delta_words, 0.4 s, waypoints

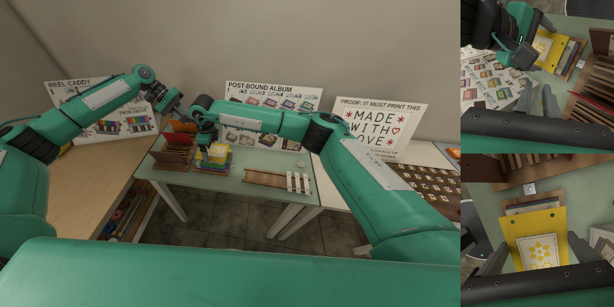R -89 503 436, 1 100 0, 17 0 99, 99. L -173 402 516, 67 71 -22, -74 67 -6, 18. Camera 1392, 0 77 64, 100 0 0

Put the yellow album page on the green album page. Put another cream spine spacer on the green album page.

R left 3 down 10 tipaway 0 close 5 L left 18 down 6 away 20 tipnear 1 ccw 15 tipleft 7
